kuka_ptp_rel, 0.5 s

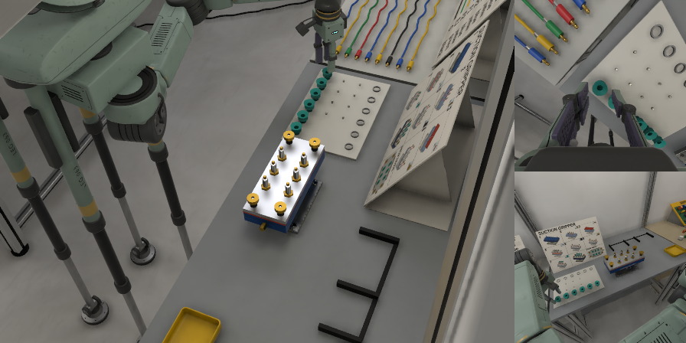R joints -110 101 81 89 79 99 148, 459 492 910, 0 -1 -100, 78 -62 1, 39. Torso joints 605. Base. Camera 1073 -720 2029, -39 53 -75, 85 52 -8

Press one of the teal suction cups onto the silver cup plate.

PTP_REL {A1 -0.01, A2 -0.47, A3 0.43, A4 -0.14, A5 0.50, A6 -0.38, A7 0.29}
